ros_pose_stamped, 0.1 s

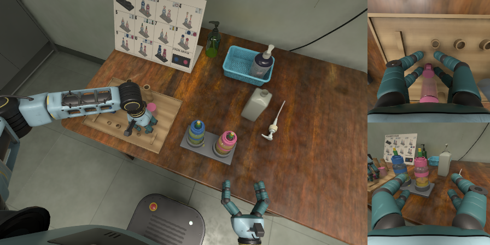R 325 -192 131, 94 33 -7, 33 -94 0, 82, tips 19 -49 131, 19 49 131, -19 49 131, -19 -49 131. L 430 211 28, 0 0 -100, 1 100 0, 18, tips 19 17 131, 19 -17 131, -19 -19 131, -19 18 131. Base. Camera 211 -41 711, 39 14 -91, 36 -93 1
right_pose: {position: {x: 0.3249, y: -0.1924, z: 0.1307}, orientation: {x: -0.721, y: -0.123, z: -0.673, w: 0.115}}
right_gripper: {position: 0.0822}
right_thumb: {thumb_x: 0.0186, thumb_y: -0.0490, thumb_z: 0.1309}
right_index: {index_x: 0.0186, index_y: 0.0495, index_z: 0.1306}
right_middle: {middle_x: -0.0186, middle_y: 0.0490, middle_z: 0.1312}
right_ring: {ring_x: -0.0186, ring_y: -0.0494, ring_z: 0.1307}
left_pose: {position: {x: 0.4298, y: 0.2106, z: 0.0276}, orientation: {x: 0.004, y: 1.000, z: -0.001, w: 0.001}}
left_gripper: {position: 0.0179}
left_thumb: {thumb_x: 0.0187, thumb_y: 0.0167, thumb_z: 0.1315}
left_index: {index_x: 0.0186, index_y: -0.0174, index_z: 0.1314}
left_middle: {middle_x: -0.0186, middle_y: -0.0186, middle_z: 0.1309}
left_ring: {ring_x: -0.0186, ring_y: 0.0181, ring_z: 0.1312}
base: {forward: 0.0000, left: 0.0000, turn_left: 0.000}

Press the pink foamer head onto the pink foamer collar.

right_pose: {position: {x: 0.3250, y: -0.1925, z: 0.1307}, orientation: {x: -0.721, y: -0.123, z: -0.672, w: 0.116}}
right_gripper: {position: 0.0824}
right_thumb: {thumb_x: 0.0186, thumb_y: -0.0497, thumb_z: 0.1310}
right_index: {index_x: 0.0186, index_y: 0.0501, index_z: 0.1314}
right_middle: {middle_x: -0.0186, middle_y: 0.0497, middle_z: 0.1311}
right_ring: {ring_x: -0.0186, ring_y: -0.0495, ring_z: 0.1306}
left_pose: {position: {x: 0.4300, y: 0.2104, z: 0.0282}, orientation: {x: 0.004, y: 1.000, z: -0.001, w: 0.001}}
left_gripper: {position: 0.0134}
left_thumb: {thumb_x: 0.0187, thumb_y: 0.0138, thumb_z: 0.1304}
left_index: {index_x: 0.0186, index_y: -0.0130, index_z: 0.1299}
left_middle: {middle_x: -0.0186, middle_y: -0.0152, middle_z: 0.1300}
left_ring: {ring_x: -0.0186, ring_y: 0.0142, ring_z: 0.1298}
base: {forward: 0.0000, left: 0.0001, turn_left: 0.000}
